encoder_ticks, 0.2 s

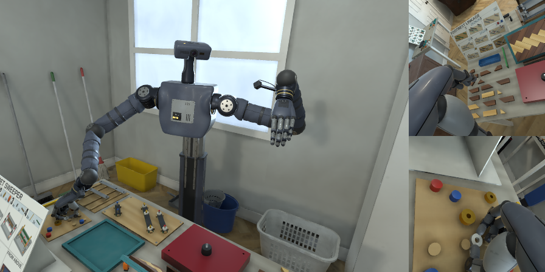R joints 38 46 -68 82 19 -74 105, 539 -379 1, 1 0 -100, 54 -84 0, 8, tips 18 29 106, 18 62 108, 7 43 74, -10 40 66, -22 39 59. L joints 8 78 34 116 83 -99 19, 408 454 470, 0 0 -100, -100 0 0, 96, tips 15 12 123, 21 -106 124, 4 -106 125, -13 -107 122, -28 -104 102. Torso joints 784. Base. Camera 1260 415 718, -92 -24 -30, -27 96 6
2483,2570,1276,2978,2261,1202,3248,8,18,29,106,18,62,108,7,43,74,-10,40,66,-22,39,59,2139,2938,2440,3366,2990,924,2265,96,15,12,123,21,-106,124,4,-106,125,-13,-107,122,-28,-104,102,784,0,0,2048

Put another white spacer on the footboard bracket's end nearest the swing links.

2483,2570,1276,2978,2261,1202,3248,4,18,33,105,18,59,106,7,43,71,-10,40,63,-21,39,57,2139,2939,2439,3366,2991,924,2265,96,15,12,123,21,-106,124,4,-106,125,-13,-107,122,-28,-104,102,784,0,0,2048
